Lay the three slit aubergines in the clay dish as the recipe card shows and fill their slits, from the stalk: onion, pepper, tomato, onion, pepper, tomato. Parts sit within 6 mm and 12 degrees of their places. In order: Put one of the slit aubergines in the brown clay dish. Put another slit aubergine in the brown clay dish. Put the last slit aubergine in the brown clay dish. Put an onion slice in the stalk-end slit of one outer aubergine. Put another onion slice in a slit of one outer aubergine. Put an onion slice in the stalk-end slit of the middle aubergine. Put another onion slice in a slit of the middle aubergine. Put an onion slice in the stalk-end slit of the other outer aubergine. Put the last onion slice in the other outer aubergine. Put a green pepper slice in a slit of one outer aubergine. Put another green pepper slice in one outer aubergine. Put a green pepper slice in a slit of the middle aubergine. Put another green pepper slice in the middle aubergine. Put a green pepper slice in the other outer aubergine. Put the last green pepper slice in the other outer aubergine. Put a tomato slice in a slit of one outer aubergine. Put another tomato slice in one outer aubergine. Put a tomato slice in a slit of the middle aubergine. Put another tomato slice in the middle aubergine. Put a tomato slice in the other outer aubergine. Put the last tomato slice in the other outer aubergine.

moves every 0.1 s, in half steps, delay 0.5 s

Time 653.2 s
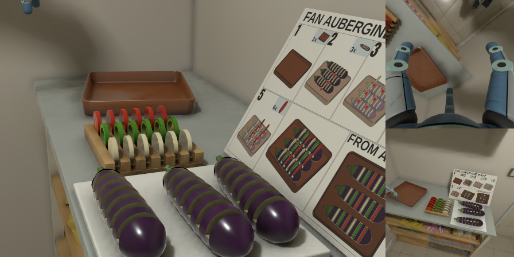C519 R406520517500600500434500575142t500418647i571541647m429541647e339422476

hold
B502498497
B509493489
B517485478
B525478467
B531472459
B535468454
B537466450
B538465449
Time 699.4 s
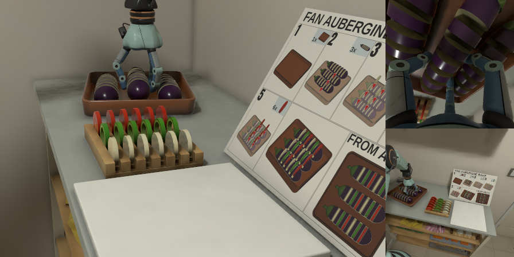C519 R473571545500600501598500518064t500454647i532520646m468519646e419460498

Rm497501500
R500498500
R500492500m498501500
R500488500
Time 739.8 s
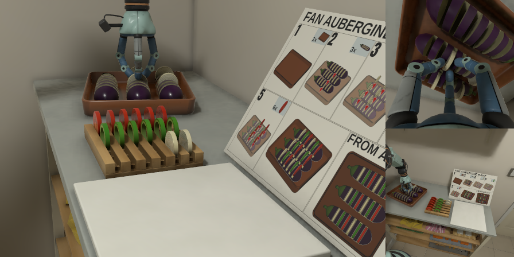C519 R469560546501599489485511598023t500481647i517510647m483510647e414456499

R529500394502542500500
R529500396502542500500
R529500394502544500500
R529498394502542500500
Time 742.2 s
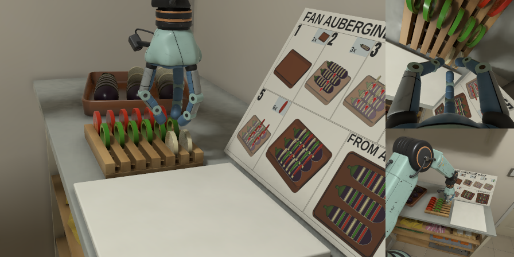C519 R496559451500600500593500538026t500479647i518511647m482510647e426446452

R498524500
R500516500t500506500m505497500
R500508500t500506500i495497500m505497500
R500504500t500506500i495497500m505497500
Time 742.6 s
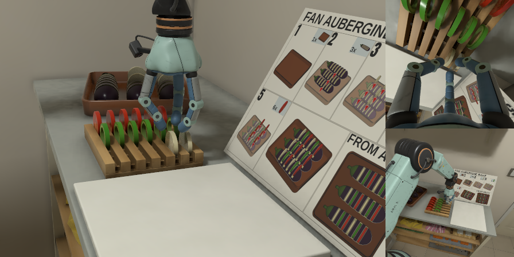C519 R496563451500600500593500538026t500479647i518511647m482510647e428449452

Rt500500499m501499499
Ri494496499
Ri494495499
Rt500503499i498498498m502498499
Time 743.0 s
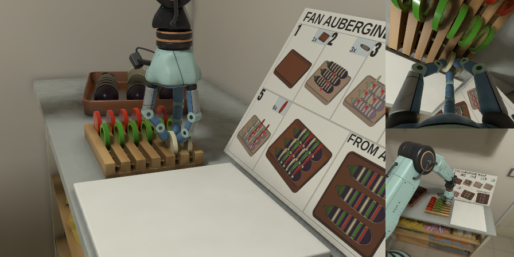C519 R496567451500600500593500538014t500486647i513508647m487508647e429450452

Rt500507497i496496496m506496497
Rt500511496i493494494m510494495
Rt500511495i491493494m510493494
Rt500510496i490493494m509494495
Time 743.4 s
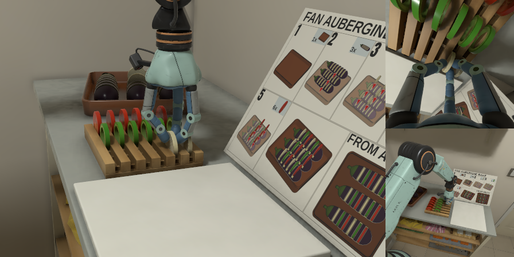C519 R496567451500600500593500538010t500485647i508506648m488507647e429450452

R500498500
R500490500
R500478500
R500454500
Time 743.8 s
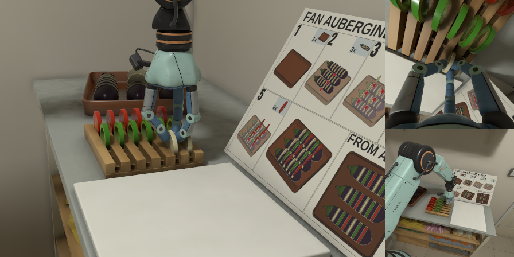C519 R496567451500600500593500538005t500487646i507506646m493506645e429450452

R500432502
R494426517500494500500i493492495
R484436536500488502500
R472456566500478502500
R463480591498468502500
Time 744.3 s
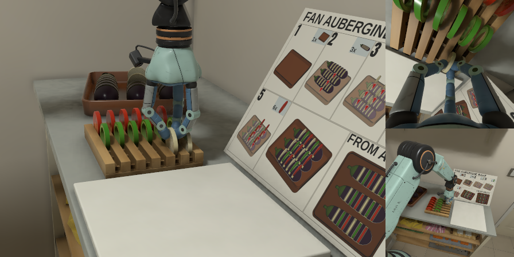C519 R496564451500600500593500538004t500487647i506506646m493506645e427448452

R458494600498466502500i492493494
R457498604499466504500
R456500602499464504500
R456500602500464502500
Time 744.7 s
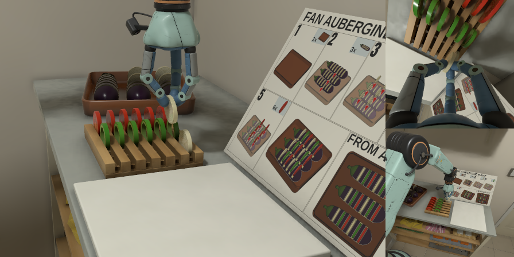C519 R494549457500600500590500544004t500487647i506506646m493506645e420440455

R456500602500466502500
R456500602498466502500
R456500602498466502500
R456500602500464502500
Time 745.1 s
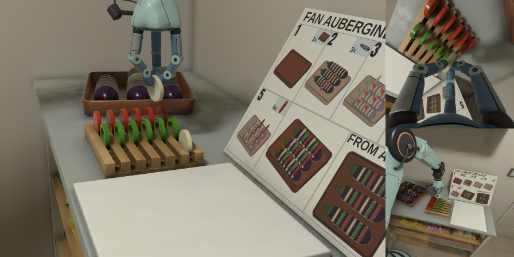C519 R484548479498600498576503565004t500487647i506506645m493506645e415437465

R456500602500464502500
R456500602498466502500
R456500602498466502500
R456502600500466500500
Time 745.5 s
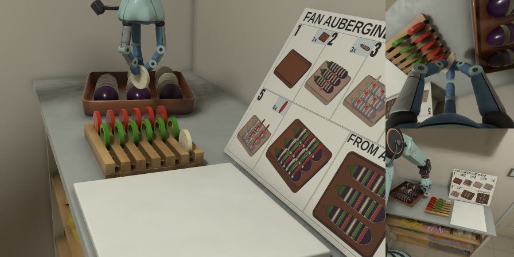C519 R475548501498600496556504583004t500487647i506506645m493506645e411437474

R456500600500466500500
R456500600498466502500
R456502602498464502500
R458504600498466500500
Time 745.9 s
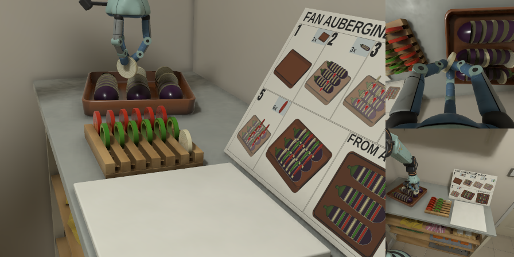C519 R465548523498600494532506595004t500487647i506506645m493506645e408439485

R462514585500470500500
R470524566500476500500
R484520536500486500500
R496512513
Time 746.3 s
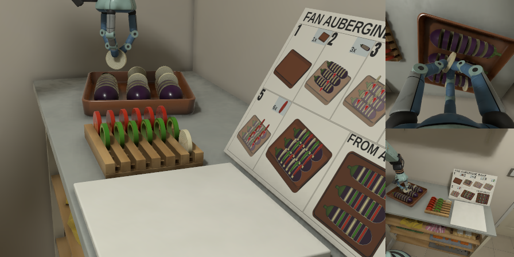C519 R455548545499600492506508600004t500487647i506506645m493506645e404444496

hold
hold
R500500500
hold
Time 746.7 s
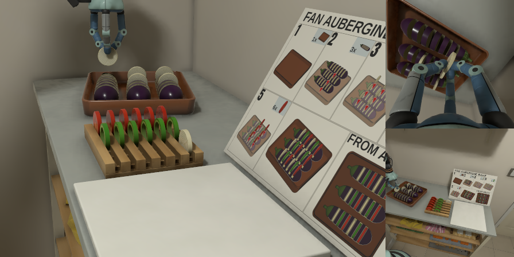C519 R448551562501600490485510598004t500487647i506506645m493506645e403450505

hold
hold
R498508498
R498516498496498499500
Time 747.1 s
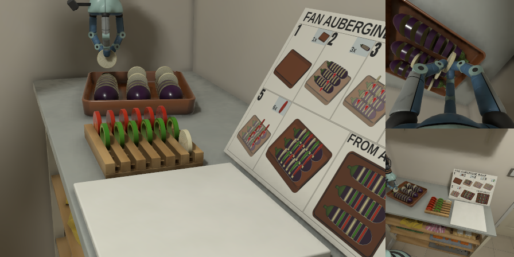C519 R447552563501600491484509598004t500487647i506506645m493506645e403450505

R498522500
R498524500
R500528500
R500530498
R500528500
R500522500i492493495
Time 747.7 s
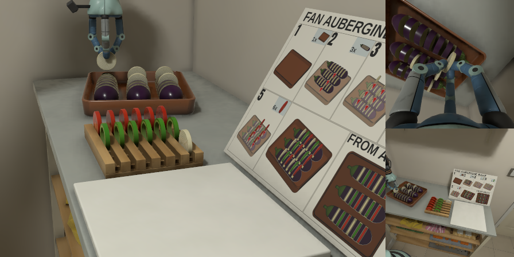C519 R447555562502599489484511598004t500487647i506506645m493506645e403452507

R500514500t500505497i497495497m503496498
R500508502t500499499i505500500m496500500
Rt500495500i510503501m491503502
Rt500495500i511504501m490504502
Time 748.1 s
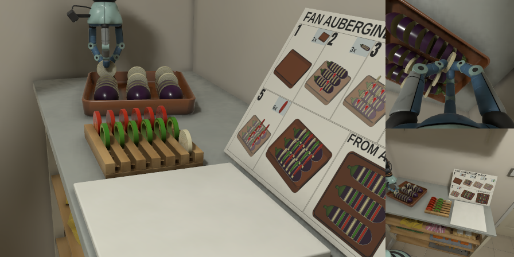C519 R447561562502599489483511598004t500487647i506506645m493506645e404455508

Rt500495500i510504502m490504502
Rt500498500i504502501m496502501
R500498500
R500482500m501500500
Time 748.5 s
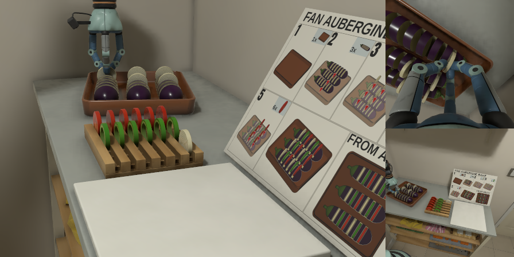C519 R447563563502599489484511598007t500485647i507506645m492506645e405456509

R501464496500502500500t500499500i501501500m499500500
R513458474500508500500
R526464448502516500500
R539480425502526502500
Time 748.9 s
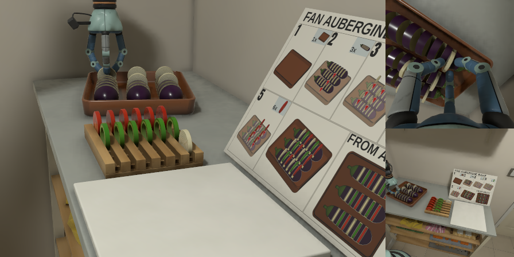C519 R447563563502599489484511598024t500480647i517510647m482510647e405456509

R545492408502532502500
R550498401502534500500
R548500403502534500500
R548500403502534500500
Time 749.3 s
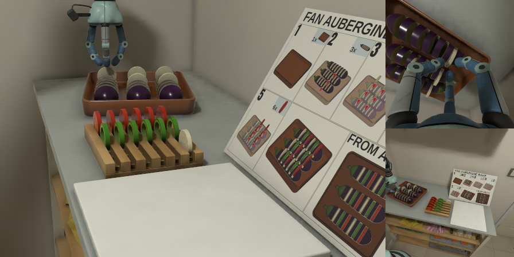C519 R449556559502599489488511599025t500480647i518510647m482510647e404450503

R548500403502534500500
R548500403502534500500
R548500403502534498500
R548500403502534498500
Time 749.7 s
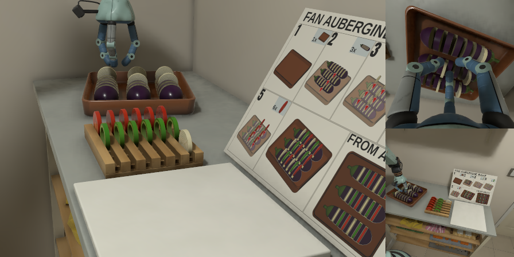C519 R459555539499600492511508599026t500479647i518511647m481510647e409445492

R548500403502534498500
R548498403500534498500
R548500401500536498500
R548500403502536498500
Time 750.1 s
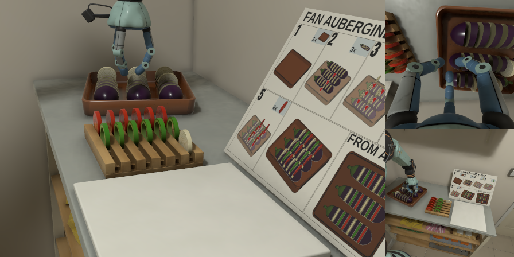C519 R470555518497600495537506593026t500479647i518511647m481510647e413442481

R548500401502534498500
R548500401502534498500
R548500403500534498500
R548500403500534498500
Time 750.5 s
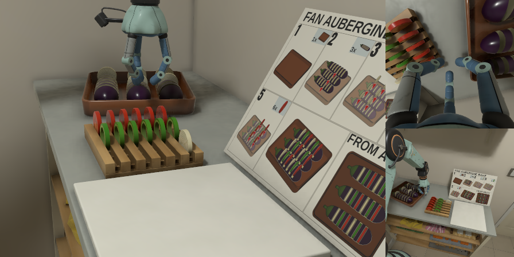C519 R480555497497600497560504580026t500479647i518511647m481510647e418442471

R547504405500534496500
R538514419500530496500
R530522436500522498500
R518520466500512498500
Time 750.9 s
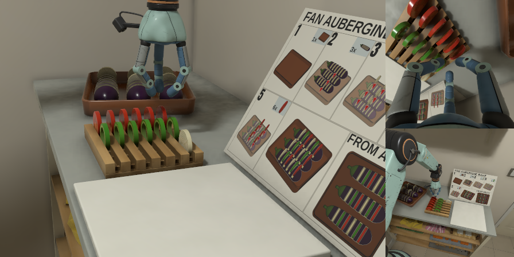C519 R491555475498600499579502562026t500479647i518511647m481510647e423444461

R507512489
R500504500
hold
hold
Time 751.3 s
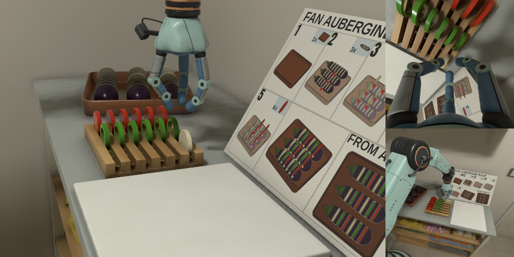C519 R501557456499600500591501541026t500479647i518511647m481510647e428449453

hold
R502512500
R502526500
R500532500
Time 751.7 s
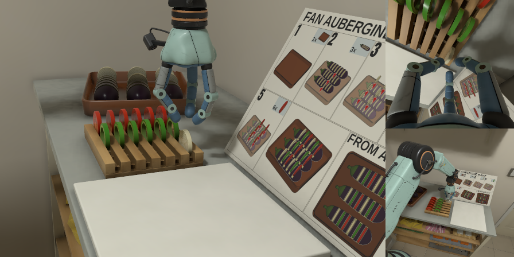C519 R502559454500600500593500538026t500479647i518511647m481510647e429450453

R500530500t500505500i495497500m506497500
R500524500
R500516500t500505500i495497500
R500510500t500505500i495497500m506497500
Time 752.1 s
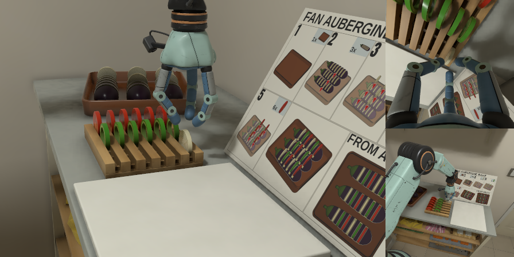C519 R502562453500600500592500538026t500479647i518511647m481510647e430452453

Rt500505500i495497500m506497500
Rt500501499i495497499m506497499
Rt500500499i494496499m501499499
Ri494496499
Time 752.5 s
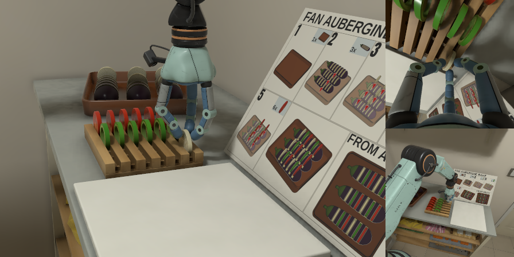C519 R502567453500600500592500538016t500484647i514508647m486508647e432454453

Ri495496499
Ri498498499m502498499
Rt500505498i495496496m507495497
Rt500509496i491494493m511493494
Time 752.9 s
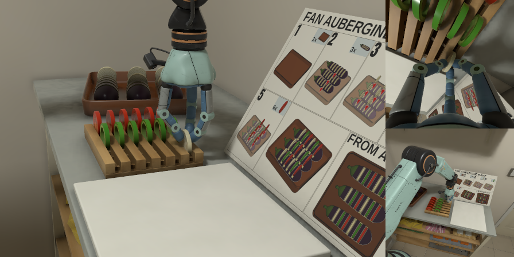C519 R502567453500600500592500538009t500485647i510506647m491506648e432455453

Rt500510495i489493492m511493493
R500498500i491493494m509494494
R500490500t500510496
R500478500t500509496
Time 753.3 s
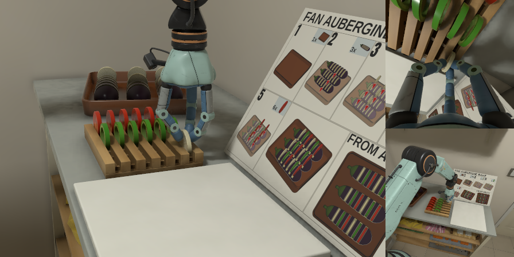C519 R502567453500600500592500538007t500484647i507505647m492505647e432455453

R500454500m508494495
R498434502
R492428515500496500500
R482436533500488502500
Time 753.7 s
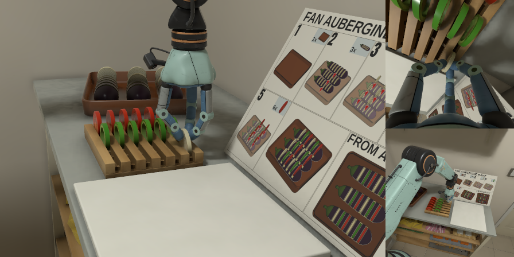C519 R502566453500600500592500538004t500485646i506504646m493504646e432454453

R469458558498476502500
R455480578499466504500
R449492591499460504500
R447498593498460502500
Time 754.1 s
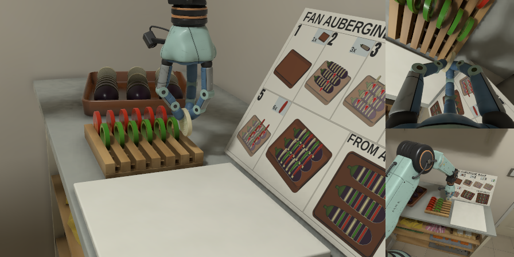C519 R502554455501600500592500539004t500485647i506504646m493504646e427448453

R447500591498462502500
R449500591499462504500t500510495i492493495
R449500591499460504500
R449500591498460502500
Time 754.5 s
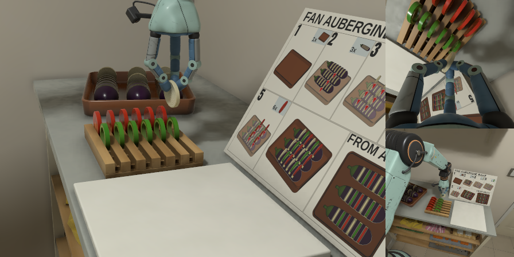C519 R493548470499600499580502560004t500485647i506504646m493504646e420441460

R447500593500462502500
R447500591498462502500
R449500591498460502500
R447500593498460502500
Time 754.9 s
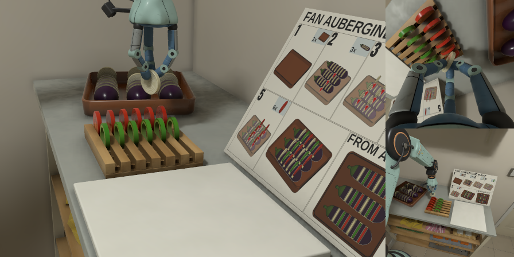C519 R481548490498600496559504581004t500486646i506505646m493505646e414438469

R449500591498462502500i493492495
R449500593498462500500
R447500593498462500500
R449504589498462502500t500509496i490493494m509494494
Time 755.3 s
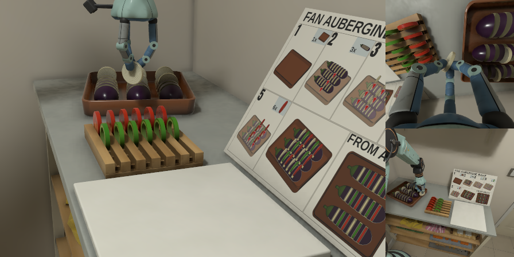C519 R469548510498600494532506594004t500486646i506505646m493505646e409437478

R457516574500466502500
R467524557500474500500
R482520533500484500500
R493510511
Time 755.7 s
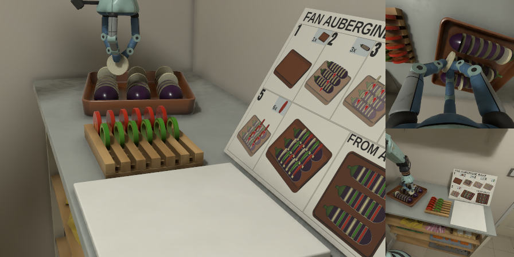C519 R458548531500600491504509600004t500486646i506504646m493505646e405438487

R500506500
hold
R500500500
hold
